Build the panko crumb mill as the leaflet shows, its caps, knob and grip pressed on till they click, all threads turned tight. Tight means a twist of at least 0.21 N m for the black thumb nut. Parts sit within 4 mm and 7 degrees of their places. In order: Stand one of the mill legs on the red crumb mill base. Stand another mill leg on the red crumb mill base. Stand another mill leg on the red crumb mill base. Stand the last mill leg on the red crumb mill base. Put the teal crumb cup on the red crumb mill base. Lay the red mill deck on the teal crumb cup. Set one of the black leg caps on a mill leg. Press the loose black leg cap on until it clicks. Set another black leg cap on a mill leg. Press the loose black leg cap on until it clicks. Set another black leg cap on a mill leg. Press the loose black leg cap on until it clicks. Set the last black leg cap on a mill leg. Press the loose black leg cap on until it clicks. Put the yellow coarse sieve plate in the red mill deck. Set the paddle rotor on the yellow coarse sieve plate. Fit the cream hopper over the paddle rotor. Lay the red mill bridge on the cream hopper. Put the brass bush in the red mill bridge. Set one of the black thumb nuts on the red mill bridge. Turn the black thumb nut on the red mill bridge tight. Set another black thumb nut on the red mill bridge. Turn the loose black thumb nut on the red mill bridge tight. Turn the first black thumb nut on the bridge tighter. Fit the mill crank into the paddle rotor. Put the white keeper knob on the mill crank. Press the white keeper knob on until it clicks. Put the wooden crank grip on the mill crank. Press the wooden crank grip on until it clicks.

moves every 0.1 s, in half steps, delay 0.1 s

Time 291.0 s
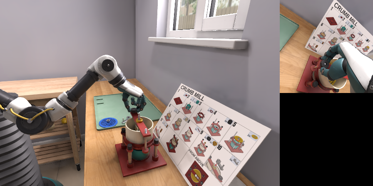C522 R496575391500600500600500499020t515530624i523565624m506565625r490540559l479540553e410572368

R498496501498602501500t502523492i499490497m500488495l500501498
R496496502498602501500t502521492i499491497r500501498
R496496502498602501500t502520493m500489496r500501498
R496496500498600501500t502519494i498492498m499490496l500501499
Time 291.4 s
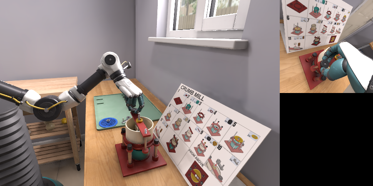C522 R497575391500600501574500433020t515529624i524565624m507565625r490541557l479541552e411566387

R496496500498588501500t502518494r499501499
R496496500498572501500i499493498r499502499
R496496500500542500500t502517495
R495494498500518500500t502518494
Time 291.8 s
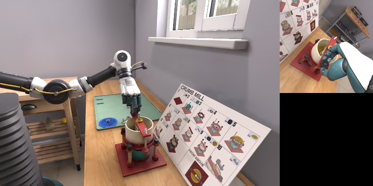C522 R497575391500600500533500405020t515529624i524565625m506565625r490543556l478542551e415554396

Rt502520494i499491498
Rm500489496
Rt502521493i498491497
R496496502500496500500t501511497i499496499m500494498
R496496502500490500500t500500499i500500499m499500500
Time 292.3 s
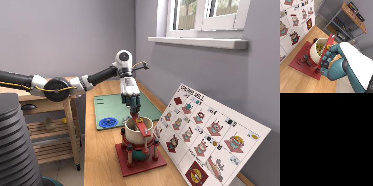C522 R496575391500600500531500405020t515529624i524565625m506565625r490543556l478542551e415554396

R498496501500470500500t500498500i500502500m500502500
R497496499500440500500t500496500i500504500m500504500
R497496499500416500500t500498500
R497496499502402499500
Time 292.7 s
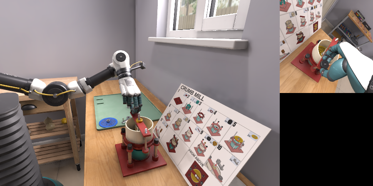C522 R497575391499600500558500418027t515526624i524568625m506567625r490543556l478542551e412563390

R496496500502394499500t500498500m500502500r500498504l500499503
R496496500500388500500r500499503
R496496502500388500500r500498507l501498506
R496496502500388500500i500501500r500500504l500499503
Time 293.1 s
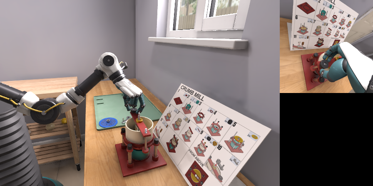C522 R496575391500600499598500480030t515524624i524569625m506570625r490542559l478541553e410572371

R496496502502390499500r500500504l500500503
R498496501503390501500r500500502l500500502
R497496499503390501500r500500502
R497496499503394501500r500500502
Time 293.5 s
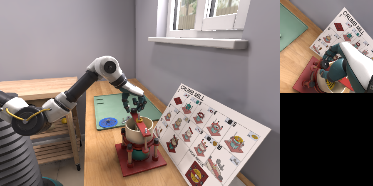C522 R496575391500600499583501556031t515524624i524570625m506570625r490541563l478540557e412565354

R498494501503400501500r500500502l501500501
R498494501502410499500r500499501
R496494502502424499500r500499501
R496494500502454499500l500499501
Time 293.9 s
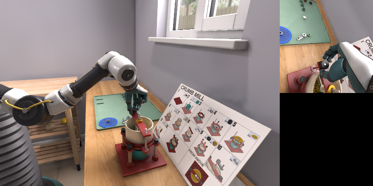C522 R497575391500600500530500595031t515524624i524570625m506570625r490541565l479540559e419553360

hold
hold
hold
hold
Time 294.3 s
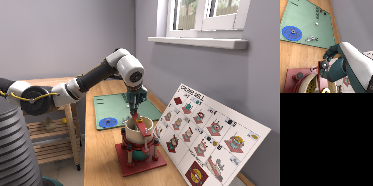C522 R496575391500600500516500599031t515524624i524570625m506570625r490540566l478539559e420551361

R496498502t500503500i500497500m501495500
R496498502498502501500
R496496502498506501500t500503500
R496496500500512500500t500503500i500497500m500497500
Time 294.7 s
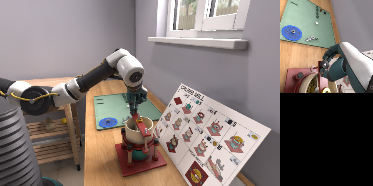C522 R497575391500600500518501598026t515526624i524567625m507566625r490540566l478539559e420551362

R497496499499528498500t500498501i500497501m499500500
R496496500500550500500t501508498i500497499m499495498
R496496500500574500500t503522493i499491497m499489495r500500497l501501498
R496496500500590500500t503525491i498491496m500488495
